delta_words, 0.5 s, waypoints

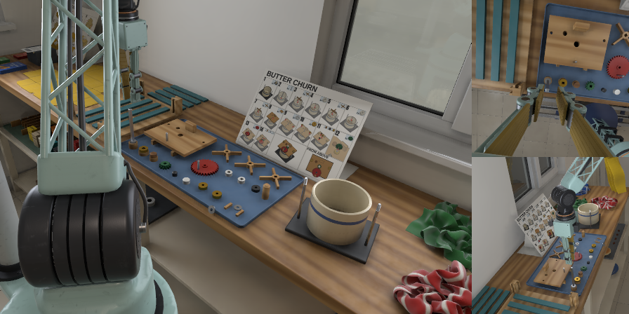R -315 503 1169, 1 100 0, 75 -1 -66, 29. Base. Camera 716, 3 53 85, 100 -7 0

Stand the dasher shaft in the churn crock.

R left 9 down 67 tipleft 1 B500500500
